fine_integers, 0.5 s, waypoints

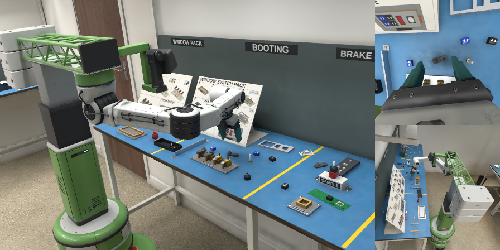R 537 486 941, -7 30 -95, 98 20 -1, 68. Base. Camera 1516 -553 1581, -72 59 -37, 66 75 -10
53657,48571,94139,-18236,-22275,-2793,6841,0,0,0

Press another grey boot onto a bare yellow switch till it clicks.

53830,49082,90773,-16741,-23057,-2948,6840,0,0,0
